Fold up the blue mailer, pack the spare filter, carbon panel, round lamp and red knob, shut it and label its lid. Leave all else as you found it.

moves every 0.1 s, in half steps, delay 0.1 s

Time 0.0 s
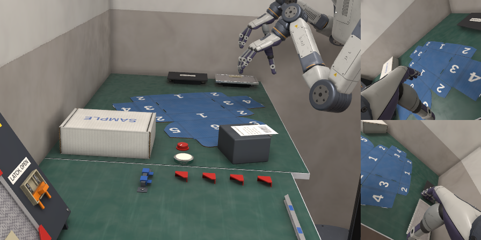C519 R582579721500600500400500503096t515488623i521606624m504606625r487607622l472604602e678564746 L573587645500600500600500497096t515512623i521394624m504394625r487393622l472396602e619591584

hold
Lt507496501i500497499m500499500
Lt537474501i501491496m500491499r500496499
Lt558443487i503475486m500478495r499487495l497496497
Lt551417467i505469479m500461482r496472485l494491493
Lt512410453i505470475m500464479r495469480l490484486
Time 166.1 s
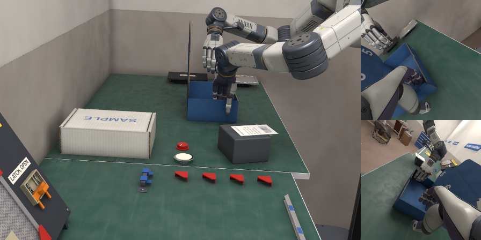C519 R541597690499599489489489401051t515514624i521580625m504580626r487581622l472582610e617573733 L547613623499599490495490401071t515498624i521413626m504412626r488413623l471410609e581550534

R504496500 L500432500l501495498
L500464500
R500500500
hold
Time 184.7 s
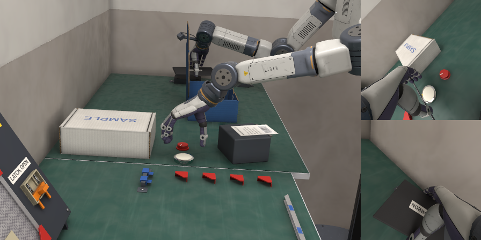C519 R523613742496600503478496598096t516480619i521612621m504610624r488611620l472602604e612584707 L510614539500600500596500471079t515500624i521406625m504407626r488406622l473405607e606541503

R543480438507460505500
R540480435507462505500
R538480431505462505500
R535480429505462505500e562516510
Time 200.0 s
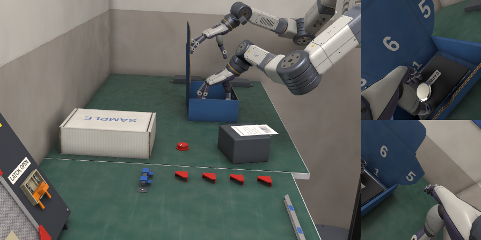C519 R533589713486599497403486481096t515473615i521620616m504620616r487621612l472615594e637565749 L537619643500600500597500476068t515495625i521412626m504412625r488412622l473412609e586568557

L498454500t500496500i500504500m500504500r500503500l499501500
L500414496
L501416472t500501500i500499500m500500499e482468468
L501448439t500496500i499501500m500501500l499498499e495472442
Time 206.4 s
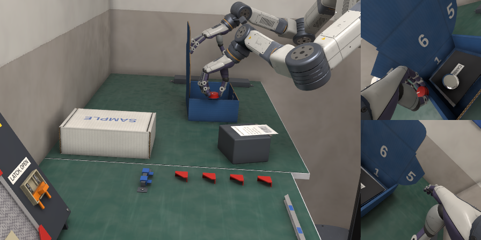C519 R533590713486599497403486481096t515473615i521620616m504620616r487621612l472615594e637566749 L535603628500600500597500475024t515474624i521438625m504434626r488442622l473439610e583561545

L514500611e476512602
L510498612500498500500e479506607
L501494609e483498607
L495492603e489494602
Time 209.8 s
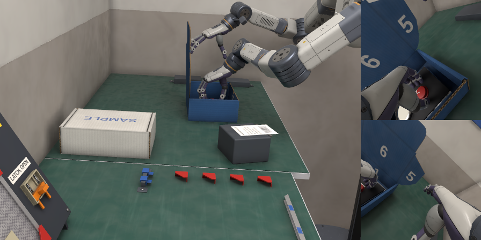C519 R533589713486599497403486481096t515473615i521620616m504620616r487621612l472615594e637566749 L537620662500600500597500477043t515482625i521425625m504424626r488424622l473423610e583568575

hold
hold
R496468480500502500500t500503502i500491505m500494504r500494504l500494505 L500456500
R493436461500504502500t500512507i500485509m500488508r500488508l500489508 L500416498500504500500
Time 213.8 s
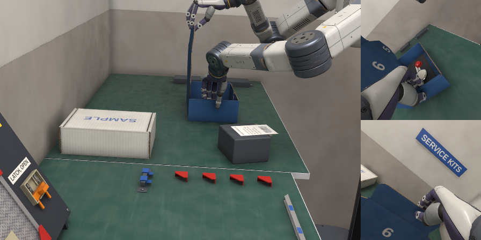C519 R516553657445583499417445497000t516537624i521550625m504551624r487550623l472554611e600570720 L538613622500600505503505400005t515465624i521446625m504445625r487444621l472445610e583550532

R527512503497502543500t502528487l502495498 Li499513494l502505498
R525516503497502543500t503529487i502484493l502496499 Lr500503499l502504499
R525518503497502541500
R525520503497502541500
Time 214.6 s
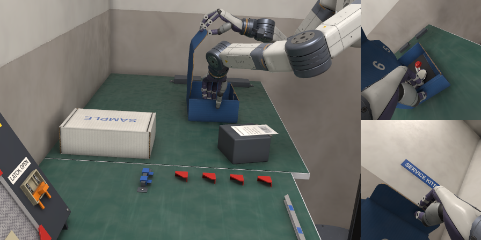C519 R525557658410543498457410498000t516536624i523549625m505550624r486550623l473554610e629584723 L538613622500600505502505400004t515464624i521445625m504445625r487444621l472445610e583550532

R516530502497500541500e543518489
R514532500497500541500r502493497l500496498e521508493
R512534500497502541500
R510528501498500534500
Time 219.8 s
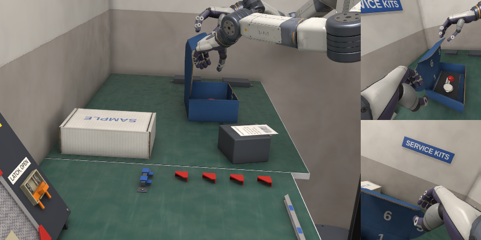C519 R523562680457581461411455505031t515524624i521570625m504570625r487570622l473573609e625556752 L528575603511589545582518446031t515476624i521430625m504430625r487429621l473427610e598535506

R451528559475484461500 L466490486520448479500
R455528556475484461500 L465492492520448479500
R457530556473484459500 L466494498520448479500
R457534556473484459500 L465496508522446479500
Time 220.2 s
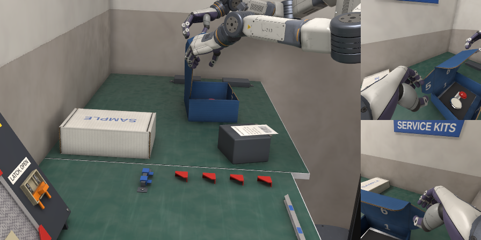C519 R513568693489580440401486499031t515524624i521570625m504570625r487570622l473573609e619546755 L520572601502579561599508487031t515476624i521430625m504430625r487429621l473427610e599536506

R462534551475486463500 L464498515520450481500
R478522531485490478500 L475498511513468488500
hold
hold
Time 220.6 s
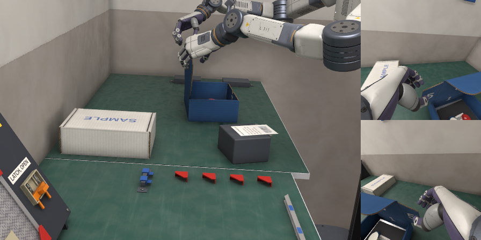C519 R510572698503574433400499494031t515524624i521570625m504570625r487570622l473573609e612547751 L515572604495574567600501506031t515476624i521430625m504430625r487429621l473427610e597541509

hold
R500500500
R498504498t500504500i500495500m500495500r500495500l500495500 L499504504t500496500i500505500m500505500r500504500l500504500
R500518486 L496520519500500502500
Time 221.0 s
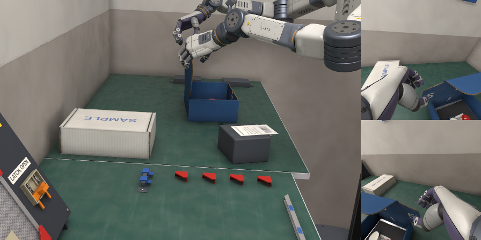C519 R510572698503574433400498494027t515525624i521568626m504567626r487568622l473570609e612547751 L515572604495574567600501506027t515474624i521432625m504432625r487431621l473429610e597541509

R505532473498502502500i500495500m500495500r500495500l500495500 L498534531i500505500m500505500r500504500l500504500
R504536469t500503500i500494500m500494500r500495500l500495500 L498536532500500502500t500497500i500505500m500505500r500504500l500505500
R501530474500500502500t500503500i500495500m500495500r500495500l500495500 L497530525t500497500i500505500m500505500r500504500l500506500
R500516484t500503500i500494500m500494500r500495500l500495500 L498516514t500497500i500505500m500505500r500504500l500506500
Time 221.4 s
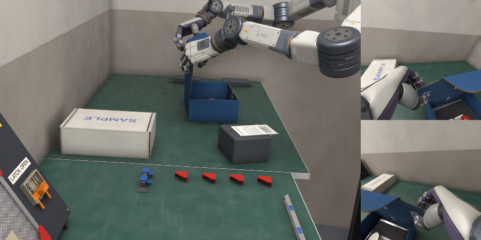C519 R510578692502574433400497495018t515529624i521562626m504561626r487563622l473565609e613550750 L515578609494574567600503506018t515471624i521438626m504438625r487435621l473434610e595546514

Rt500504500i500494500m500494500r500494500l500496500 Lt500497500i500506500m500505500r500504500l500506499
Rt500504500i500494500m500494500r500495500l500496500 Lt500497500i500505500m500505500r500504500l500506500
Ri500494500m500494500r500494500l500496500 L502500500t500497500i500506500m500505500r500504500l500506500
Rt500504500i500494499m500494499r500494500l500496500 Lt500496500i500506500m500505500r500505500l500505500
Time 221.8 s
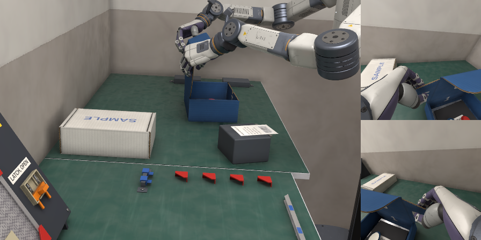C519 R510579692502574433400497494007t515533624i521555626m504555626r487556622l473560609e613551749 L515579610494574567600503506009t516468624i521444626m504444626r487440621l472441610e595547514

R500500500500502500500t500504500r500495500l500496500 L500500500500498500500t499496501i500506500m500505500r500505500l500506500
R504500500500516500500t500504500l500495500 L504500501500486500500t499496500m500505499r500505500e502508504
R508502501500530500500l500495500 L510502503500472500500t500495500m500503500r500505500
R516500500498538500500t500505498i500498499m501498499r500495500l500493500 L517500504500462500500t500498499i500503499m500501500r500507500l500503500
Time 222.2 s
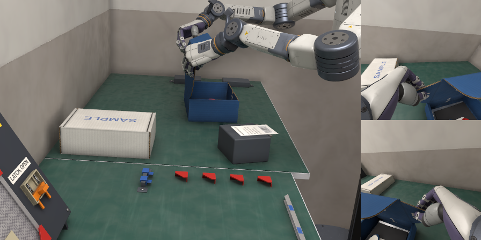C519 R511579692494574433400497505001t515535625i521551625m503552625r487552622l473554609e616550752 L516579610488574566599503516001t515464625i521449626m504448626r487446621l472447610e596549515

R520502498498540498500t501512496i500495498m501496498r501497499 L519500504500460500500t501492498i500506498m500502499r500507500l500504500
R522502495498542498500t502517494i499492497m501495498r501495498 L519500508502458500500t502485495i499509497m500504498r501502499
R521502493498542500500r501494497 L519502510502458500500t503480493i499509496m500505497r501504498
R523502491498542500500m500495498r501495498 L522502511502458500500r501505498e491540543
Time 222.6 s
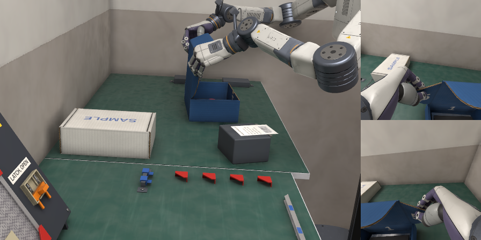C519 R514579691475574437406497533000t515537624i520549624m504551625r487552623l473549609e622551754 L519579611469574560590503544000t514463625i521451625m504449625r487447622l472451610e597558521

R523502489498540498500 L524500515502458500500i499509496m500505497r501505498e488536548
R523502487498542498500r501495498 L523500519502458500500e485538558
R522502483498542500500 L521502522502458500500r501506497e484538566
R522502479498540500500 L521502524502460500500m501505498r501505498e483536571
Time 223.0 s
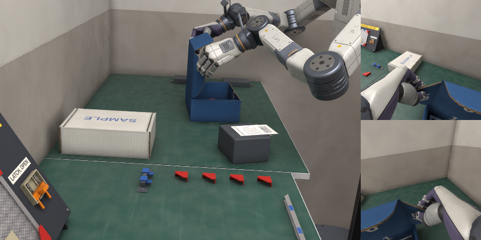C519 R518579690458573446419497559000t515537624i520550625m504551625r487550622l473549609e625559750 L523579613452573549573502568000t514463624i521450625m503449625r487448622l472451610e594565532

R520502479498536498500 L519502526502464500500e483530571
R519504475498530498500 L516502528500472500500
R517504474498524498500 L514502531500478500500
R515504472500514498500i500490496 L514502533500486498500i498512495r500501499
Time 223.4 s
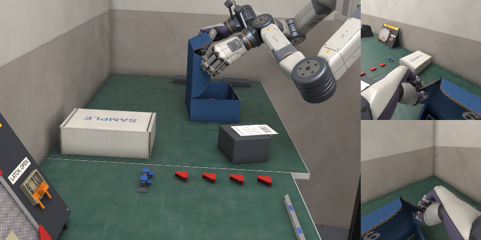C519 R522579686447572456434498575000t516538624i520552625m504550625r487548621l473549609e624568742 L526579617442572538557502582000t515462624i522448626m504450625r488451621l472451610e592570544

R513504472500508498500 L510502531500492498500
R507502479 L505502522
Rt499515494i499490496m500499499 L501502512m500502499
hold
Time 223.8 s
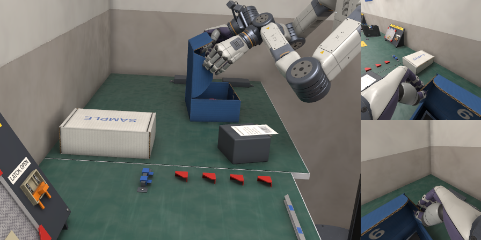C519 R523579683445572458438498578000t518537624i522553626m504549624r488547621l473549609e623570739 L527579620441573535553502585000t516462624i520447626m504451625r488451620l472451610e591571550

hold
Re502514488
R499502494e514538464
Rt498514495m500499500e521556443 Lt500483494
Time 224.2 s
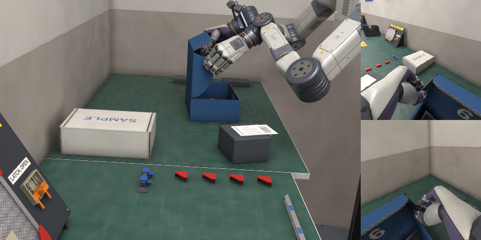C519 R523579683445572458438498578000t517538624i521553626m504549624r488547621l473549609e624573736 L527579620441573535553502585000t516462624i520447626m504451625r488451620l472451610e591571550

Re524560431
Re525558424
Re522554417
Re521550413
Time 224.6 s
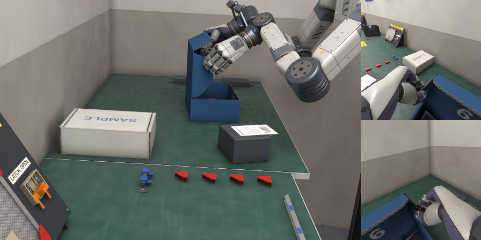C519 R523579683445573458438498578000t517538624i521553626m504549625r488547621l473549609e628585722 L527579620441573535553502585000t516462624i520447626m504450625r488451620l472451610e591571550

Re519544407
Re516538403
Re513532398
Rt497513495i499488495e510522416 Lt499484494
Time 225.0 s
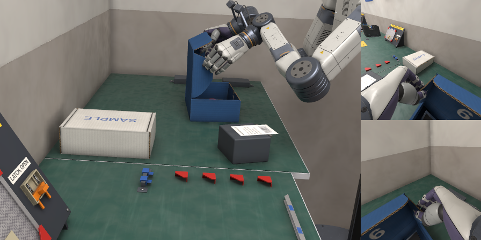C519 R523579683445573458438498578000t517538624i521553626m504549625r488547621l473549609e632593702 L527579620441573535553502585000t516462624i520447626m504450625r488451620l472451610e591571550

hold
hold
Lm500501500
Rt498506498i499495498m500499500 Lt499492498i500507498
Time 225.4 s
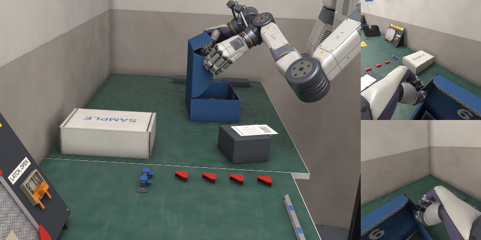C519 R523579683445573459438498579000t517538624i522553626m504549625r488547621l473549609e632594697 L527579620441573535553502585000t515462624i520447626m504450625r488451620l472451610e591571550

R501502494t500499500i500501500m500501500e498498514 L502502504t500501500i500499500m500500499
R501500496500494498500t500498500i500502500m500503500r500503500l500503500e498494529 L504502501t500503500i500498500m500498500r500497500l500497500
R502500502t500496500i500504500m500505500r500505500l500505500e498492532 L504500500500504498500t500504500i499493501m500496500r500495500l499495500
R505494509500492498500t499488500i500512500m500511500r500514501l500516500e498492531 L509496495500506498500t500511499i500486499m500489500r500490500l500487500
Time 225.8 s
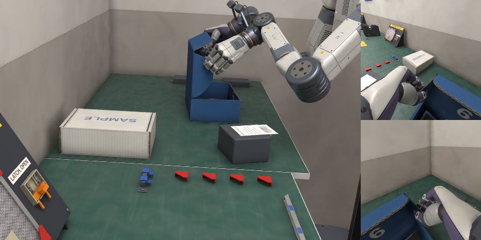C519 R524579683446573458437498577004t517536624i521557626m504552625r488549620l473551609e632593702 L527579620441573536554502584003t515465625i519445627m504448625r488449620l472449610e591571549

R509488521500490498500t499477500i500522499m500522501r499524501l499523501e499492536 L514488486500508498500t500522499i500476498m500477501r500480501l499477500
R507474539502480500500t499469500i500538496m500536500r500536501l499528502 L514476468498518500500t500531499i501462492m500463500r500467501l501474502
R504464552504468501500t499467500i499538498m501542498r500541500l497533497 L512466454494528503500t500535500i501465498m501461499r498460501l500467497e514470418
R499470540511464507500i499524500m501526500r501527499l501523495 L506474465487530510500t500521501i501478501m500475500r500471500l499476496e513466424
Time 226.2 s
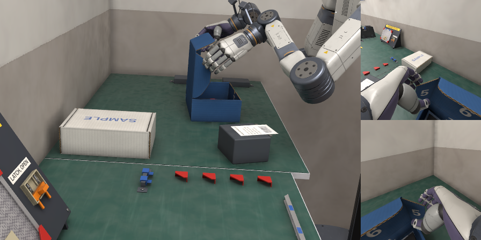C519 R525574690452574452426497568071t516505625i521593624m504588626r487585623l471584611e632590713 L530574614446573541564503577070t516495625i520408623m504412626r487416622l472418611e593568539

R495486523515466510500i500508501m500514499r500516499l501516494 L498490486482528514500t499512499m500486499r500484499l501484495
R494496513518466512500m500503500l501508496 L494500499478526519500i501498501m500496500r501493499
R493496511516466514500 L492502501478524519500l501493497
R493494511514466514500l500502499 L494502499480524519500r500498500
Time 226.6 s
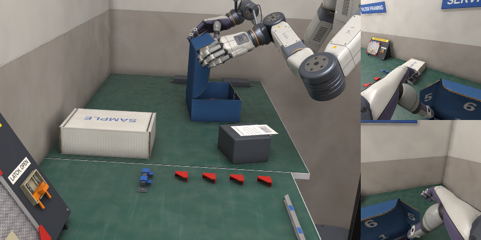C519 R524572694459576450413484546094t515493624i521601625m504602625r487601622l472600605e634584725 L529573613445573541575522562093t515507624i521399625m504399625r487399621l473403606e594564530

R493494511514466514500 L496502497480526519500t500501500
R493496509514468516500 L498500496478526519500
R495496509514468516500 L498500496478524519500e506474467
R495498509512466517500 L496500497480524519500
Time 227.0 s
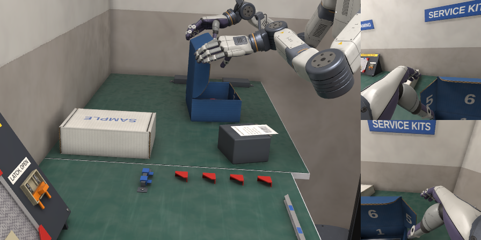C519 R523571696463577448407470522094t515493624i521601625m504602625r487601622l472601604e636578736 L529573612443571540581541543094t515508624i521399625m504399625r487398621l472399604e596559523

R493496509512466517500e500474532 L496502497480526519500
R493498507510466517500e495480523 L498502496478526519500
R495496505510468519500e495480521 L498500496478524519500
R495498505511468521500 L496500497480524519500
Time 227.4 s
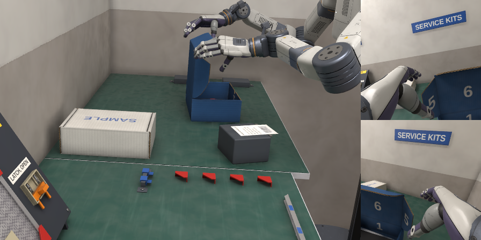C519 R522570697466577446410456493094t515493624i521601625m504602625r487601622l472601604e635573742 L528573611440569540579558518094t515508624i521399625m504399625r487398621l472399604e598554517

R494500503511468521500 L496502499480524519500
R494500501511468523500 L496500499478526519500
R494500499511470525500 L494500499478526519500
R493502495509472525500 L492500499480524519500
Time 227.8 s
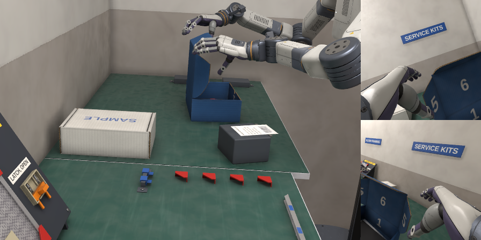C519 R521570698466576445421445474094t515493624i521601625m504602625r487601622l472601604e633571743 L527573611438567540573569497094t515508624i521399625m504399625r487398621l472399604e600550512

R491502493509472527500 L490502503480524519500
R491504491512476529500 L490502503480524519500
R491506489512478531500 L489500505478526519500
R490508483512480533500 L487500506478526519500e495480493
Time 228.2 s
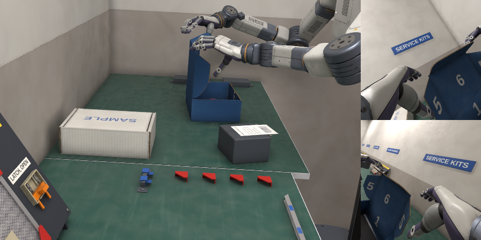C519 R519571696461573444439434456094t515493624i521601625m504602625r487601622l472601604e629574737 L525573612436565542560576474094t515508624i521399625m504399625r487398621l472399604e601547510

R487508479512482535500 L483502508480524519500
R485510476512484535500 L479502511480524519500
R482510472512488535500 L478502515478524517500
R480512468515490536500 L474502517478524519500
